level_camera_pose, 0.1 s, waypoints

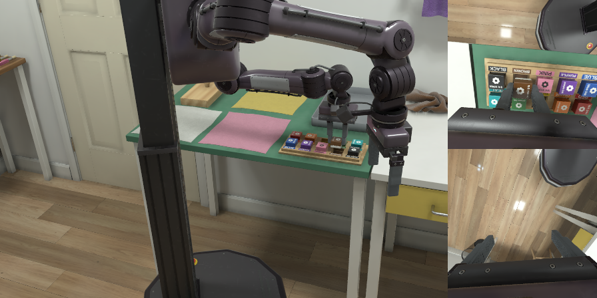R 288 597 919, 0 100 0, -7 0 100, 110. L 302 805 1453, 0 100 0, -92 0 40, 32. Base. Camera 862, -3 49 87, 100 7 0
R572649480500600500493500600110 L575701613500600500408500540032 B500500500

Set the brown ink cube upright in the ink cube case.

L576703613500600500408500540028
